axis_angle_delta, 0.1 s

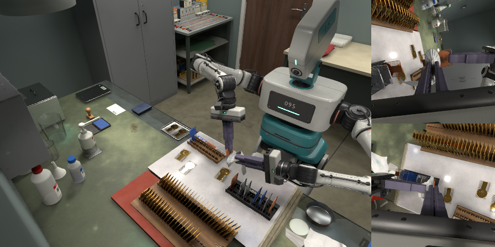R 473 -89 243, 18 26 -95, 12 -96 -24, 1. L 464 -44 196, 11 -96 -26, -5 -27 96, 10. Base. Camera 1140 313 942, -57 -55 -60, -68 73 -3

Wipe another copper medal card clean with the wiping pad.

right position: -0.2 0.3 0.1; rotation: 0.86 0.24 0.44 0.6; gripper: 0.0
left position: -2.0 -0.6 -0.1; rotation: 0.06 0.25 0.97 0.2; gripper: 0.0
base: 0.0 0.0 0.0
